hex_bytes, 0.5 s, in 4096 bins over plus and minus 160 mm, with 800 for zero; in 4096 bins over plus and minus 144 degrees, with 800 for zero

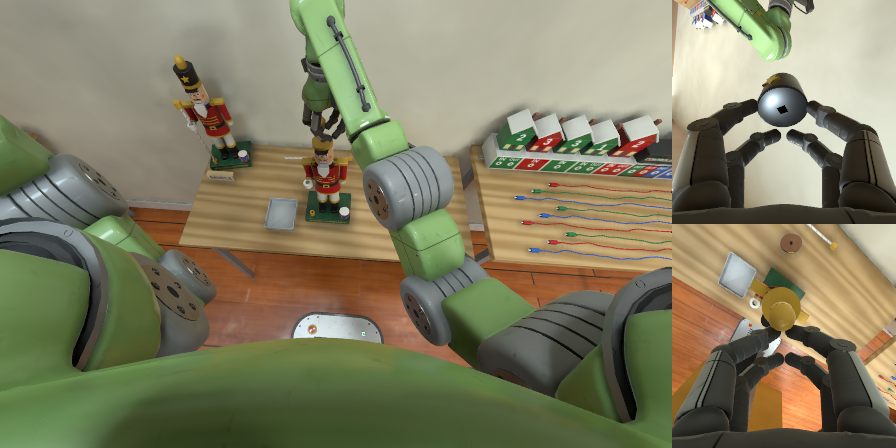R -19 457 466, 3 100 1, 86 -3 52, 4, tips 18 -10 145, 18 9 144, -18 8 143, -18 -8 144. L -200 50 355, 67 30 68, -74 20 64, 51, tips 18 32 147, 18 -36 146, -18 -11 142, -18 11 142. Base. Camera 880, 0 90 43, 100 0 0

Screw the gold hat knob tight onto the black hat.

7F77F17F98037FE825EDD8017DC81980083381780082B81D8007C3821800800800800800800B4F800800800800800800800800800800800800800800800
